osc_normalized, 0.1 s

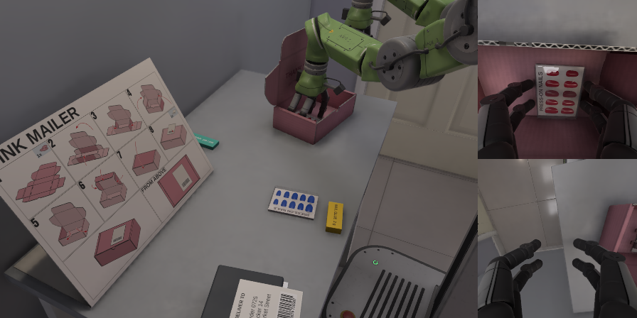R 411 -299 120, 0 0 -100, 0 100 0, 50, tips 19 -33 147, 18 33 147, -18 33 147, -18 -34 147. L 425 -27 19, 5 -1 -100, 10 100 0, 77, tips 19 48 146, 18 -45 146, -18 -45 147, -18 46 146. Base. Camera 33 893 612, 45 -66 -60, -83 -56 0

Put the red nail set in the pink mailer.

[0.000, 0.000, 0.000, 0.000, 0.000, 0.000, 0.21, 0.000, 0.000, 0.000, 0.000, 0.000, 0.000, 0.000, 0.000, 0.000, 0.000, 0.000, 0.000, 0.000, 0.000, 0.000, 0.000, 0.000, 0.000, -0.29, 0.000, -0.010, 0.000, 0.000, 0.000, 0.000, 0.000, 0.000, 0.000, 0.000, 0.000, 0.000, 0.000, 0.000, 0.000]
